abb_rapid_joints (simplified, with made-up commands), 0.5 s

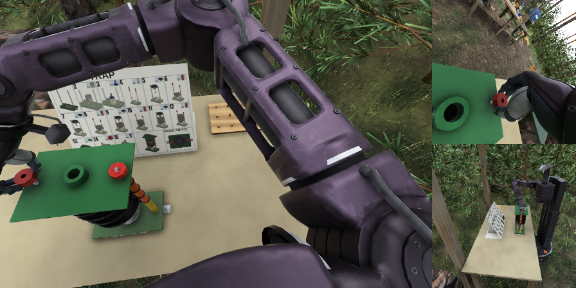R joints 102 -2 -94 90 113 -47 -39, 376 236 305, 20 13 -97, -50 87 1, 22, tips 13 21 104, 21 56 105, 5 55 105, -8 36 47, -18 35 42. Torso joints 663. Base. Camera 116 -27 630, 51 -20 -84, -37 -93 0
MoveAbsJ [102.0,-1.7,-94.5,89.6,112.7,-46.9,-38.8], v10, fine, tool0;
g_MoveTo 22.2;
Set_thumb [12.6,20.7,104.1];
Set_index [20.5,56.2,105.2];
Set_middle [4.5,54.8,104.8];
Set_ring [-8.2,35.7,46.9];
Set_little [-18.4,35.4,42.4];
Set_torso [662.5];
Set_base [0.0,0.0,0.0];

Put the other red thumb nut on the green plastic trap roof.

MoveAbsJ [106.9,-1.8,-101.0,95.5,102.1,-37.8,-15.6], v60, fine, tool0;
g_MoveTo 7.1;
Set_thumb [15.1,48.7,93.2];
Set_index [18.1,39.4,99.3];
Set_middle [4.8,41.6,98.9];
Set_ring [-8.3,34.9,47.4];
Set_little [-18.2,35.4,42.3];
